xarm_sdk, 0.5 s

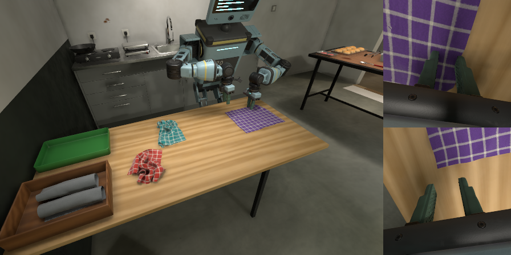R 434 -147 105, 1 5 -100, 100 0 1, 35. L 434 53 14, 0 -6 -100, -100 0 0, 26. Base. Camera 1365 -726 681, -76 27 -59, 36 93 -4
right.set_servo_cartesian([434.4, -147.2, 105.0, 179.6, -3.1, 89.8])
right.set_gripper_position(270)
left.set_servo_cartesian([433.8, 52.7, 13.8, 179.7, -3.2, -89.9])
left.set_gripper_position(201)
base.move(0.0, 0.0, 0.0)

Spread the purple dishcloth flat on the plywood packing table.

right.set_servo_cartesian([435.0, -147.3, 104.7, 179.6, -3.1, 89.8])
left.set_servo_cartesian([439.0, 53.3, 10.9, 179.7, -3.2, -89.5])
left.set_gripper_position(79)
